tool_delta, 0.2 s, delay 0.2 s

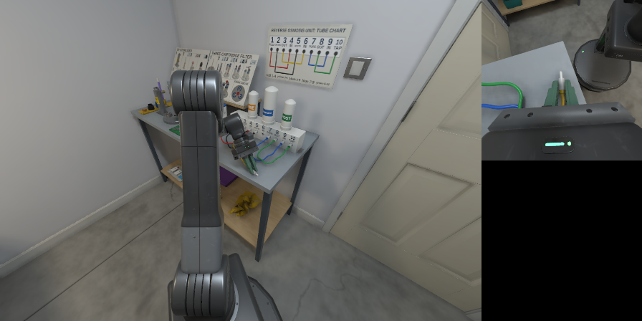R 55 493 551, 38 78 -50, -80 0 -60, 13. Camera 512, 0 62 78, 100 0 0

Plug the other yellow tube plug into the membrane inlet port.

R513490448526501469488
